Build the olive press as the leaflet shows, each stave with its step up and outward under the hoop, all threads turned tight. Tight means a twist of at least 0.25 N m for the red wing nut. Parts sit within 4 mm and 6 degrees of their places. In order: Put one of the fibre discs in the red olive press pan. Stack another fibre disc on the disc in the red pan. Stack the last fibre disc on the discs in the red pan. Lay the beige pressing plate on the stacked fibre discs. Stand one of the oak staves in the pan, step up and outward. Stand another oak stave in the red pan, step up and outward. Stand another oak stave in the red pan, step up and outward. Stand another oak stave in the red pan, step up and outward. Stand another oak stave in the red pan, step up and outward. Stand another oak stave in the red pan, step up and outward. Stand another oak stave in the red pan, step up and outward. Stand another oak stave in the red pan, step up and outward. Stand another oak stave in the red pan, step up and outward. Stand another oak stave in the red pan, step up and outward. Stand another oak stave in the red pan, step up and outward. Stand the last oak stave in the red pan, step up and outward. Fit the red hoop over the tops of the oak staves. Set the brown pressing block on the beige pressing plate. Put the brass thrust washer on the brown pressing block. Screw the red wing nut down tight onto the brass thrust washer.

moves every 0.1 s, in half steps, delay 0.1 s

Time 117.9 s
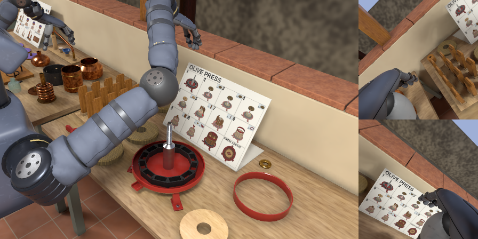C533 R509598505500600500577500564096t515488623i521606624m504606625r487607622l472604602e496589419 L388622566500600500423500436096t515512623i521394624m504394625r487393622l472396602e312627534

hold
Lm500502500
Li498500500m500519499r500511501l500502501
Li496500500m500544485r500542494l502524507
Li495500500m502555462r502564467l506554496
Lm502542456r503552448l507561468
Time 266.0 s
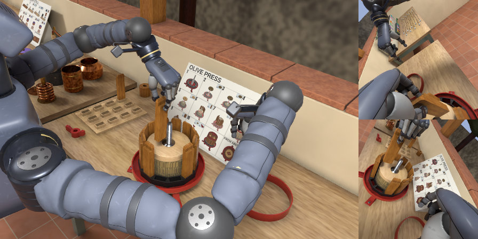C533 R550626415500600500474500597049t515503625i515590625m506544575r490540566l478539560e517605332 L497620450500600501422500563006t516469624i516441625m507455563r490457556l478459551e428599521

L553608447496580499500
L533616483498558500500e534574459
L514606511498534500500e507558487
L501576521499514498500e493544504
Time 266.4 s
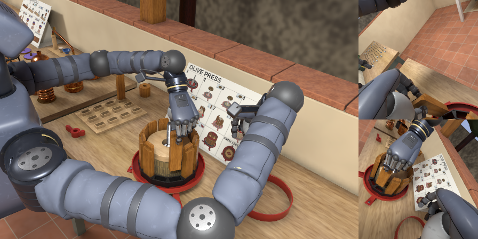C533 R550627414500600500474500597049t515503625i515590625m506544575r490540566l478539560e517605332 L509644438500600499472501596006t516469624i516441625m507455563r490457556l478459551e443615507

L496546518
L498520510500502500500
hold
L500500498500500500500
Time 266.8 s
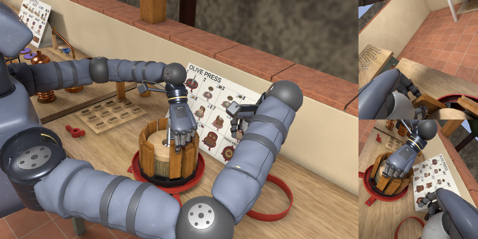C533 R550626415500600500474500597049t515503625i515590625m506544575r490540566l478539560e517605332 L509653441500600498476502597006t516469624i516441625m507455563r490457556l478459551e441622508

L500498500
hold
hold
hold
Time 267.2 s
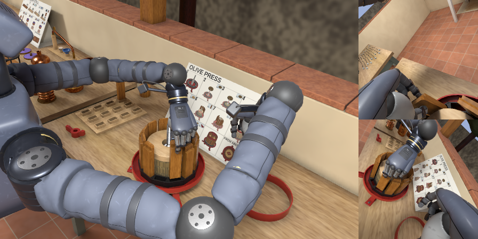C533 R550626415500600500474500597049t515503625i515590625m506544575r490540566l478539560e517605332 L509653441500600498476502597006t516469624i516441625m507455563r490457556l478459551e441622508

L498498501
hold
hold
hold
hold
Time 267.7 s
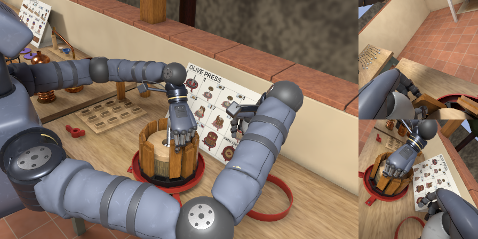C533 R550626415500600500474500597049t515503625i515590625m506544575r490540566l478539560e517605332 L508653441500600499476502597006t516469624i516441625m507455563r490457556l478459551e441622508

L503502495500498500500
L504504491
L501506494
L499506498
